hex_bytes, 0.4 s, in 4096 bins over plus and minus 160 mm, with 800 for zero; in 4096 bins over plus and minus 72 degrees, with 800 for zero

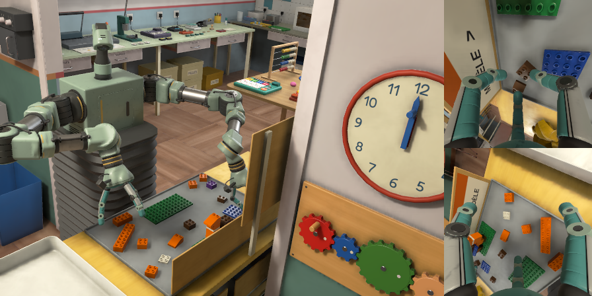R -229 761 1066, 34 88 -34, -63 48 62, 142, tips 0 -82 147, 71 41 147, -71 41 147. L 178 859 1311, 40 90 -14, -90 42 8, 45, tips 0 31 147, 26 -15 146, -26 -15 146. Base. Camera 1723, 4 44 90, 100 -8 0

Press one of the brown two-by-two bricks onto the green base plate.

80080080080080080000080080080080080080080080080080484788D64071F637AAE800800800800800800800800800800800800
